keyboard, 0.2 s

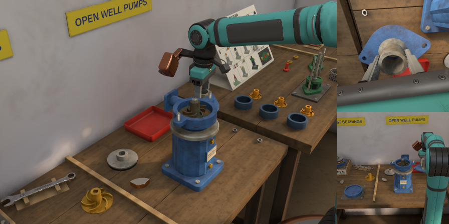R 110 586 1045, -1 100 0, -48 0 -88, 54. Camera 1480, 0 53 85, 100 1 0

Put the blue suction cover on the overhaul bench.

> a1 f36 w3 e4 x10
